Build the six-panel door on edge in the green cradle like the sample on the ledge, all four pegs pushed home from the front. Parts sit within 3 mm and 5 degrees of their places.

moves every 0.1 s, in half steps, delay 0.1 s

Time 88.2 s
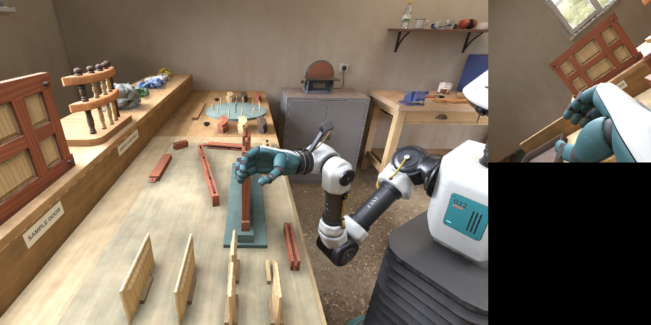C525 R510573380453514413413475542032t515523624i521570625m504571625r487571622l473573609e578650413

R459540468536506481500
R459538472534506481500
R460536474534502481500
R460534478536500481500
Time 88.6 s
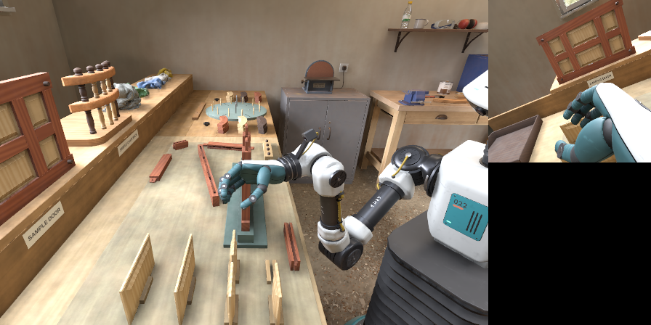C525 R499584373455545423411478539032t515523624i521570625m504571625r487571622l473573609e576641403

R461534482536498481500
R461534486534494481500
R460534488534492483500
R460534492534490483500
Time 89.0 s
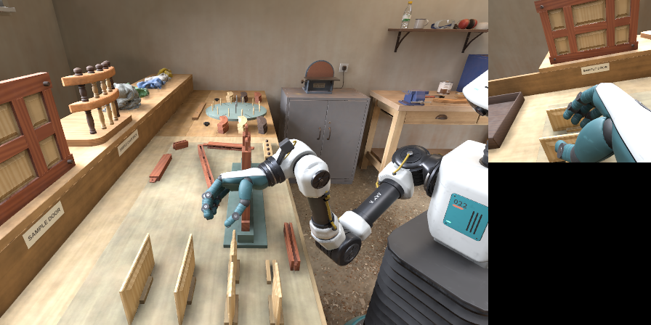C525 R492592369464566434407481533032t515523624i521570625m504571625r487571622l473573609e572635402

R459534494534488483500
R459534494532486483500
R457534496532484483500
R455534497530482483500
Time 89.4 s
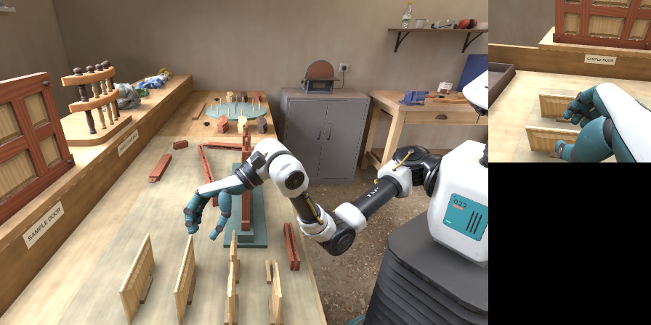C525 R482602369480585452402488519032t515523624i521570625m504571625r487571622l473573609e566623402

R455532499530480483500
R462530500526482486500
R474524502521484489500
R484516502513488492500
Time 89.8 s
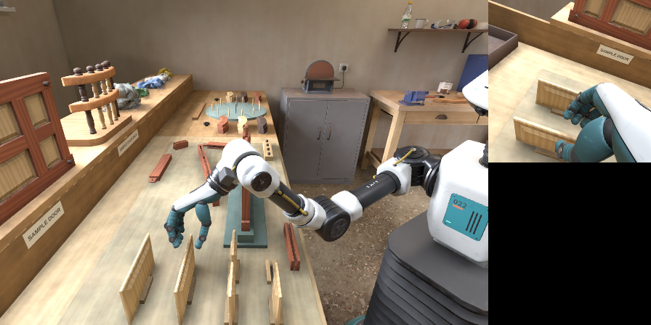C525 R474609369495594467400497505032t515523624i521570625m504571625r487571622l473573609e562614403

hold
R500498500
hold
hold
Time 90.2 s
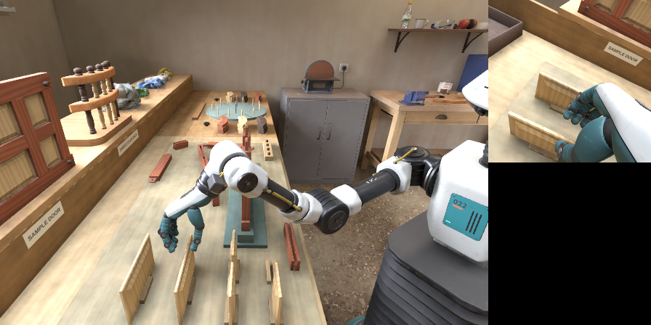C525 R472611370500596472400500499032t515523624i521570625m504571625r487571622l473573609e561609403

R507516493
R510538486502500502500
R510554482
R506550483t500503500i500496500m500496500r500496500l500497500
